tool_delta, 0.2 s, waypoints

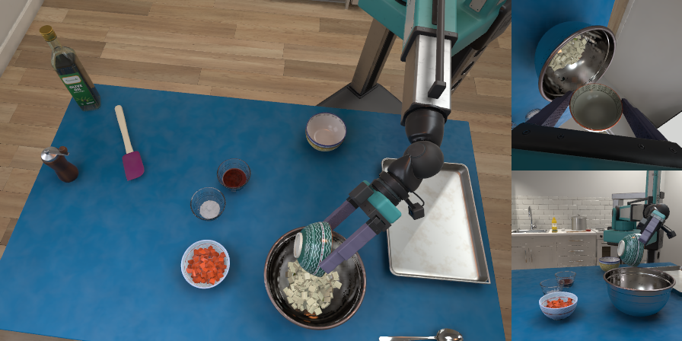R 137 754 209, -71 46 -54, 4 -74 -67, 110. Camera 1826, 0 89 46, 100 0 0

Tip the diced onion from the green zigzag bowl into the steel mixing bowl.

R490487475510518515490
